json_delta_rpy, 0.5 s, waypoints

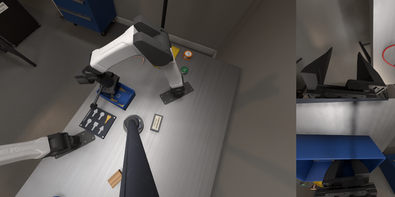R 213 38 17, 15 -14 -98, 68 73 1, 20. L 69 629 107, 5 -3 -100, -98 -18 -5, 75. Camera -110 -25 619, 32 -16 -93, -45 -89 0

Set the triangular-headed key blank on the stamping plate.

{"right": {"position": {"x": -2.2, "y": -0.3, "z": 48.0}, "rotation": {"roll": 0.3, "pitch": 0.1, "yaw": -0.1}, "grip": 0.20}, "left": {"position": {"x": 0.1, "y": 0.2, "z": -0.1}, "rotation": {"roll": 0.0, "pitch": 0.0, "yaw": -0.1}}}
